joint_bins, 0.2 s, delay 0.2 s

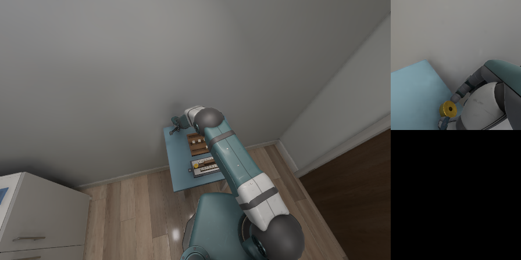R joints -41 75 70 -5 -2, 567 465 16, 4 1 -100, 74 68 4, 15, tips 15 26 124, 15 68 125, 7 43 74. Torso joints 760. Base. Head 14 56. Camera 8 190 900, 54 14 -83, 25 -97 0

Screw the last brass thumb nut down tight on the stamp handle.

128 120 135 130 128 0 128 127 127 128 128 127 128 128 128 128 128 128 128 128 128
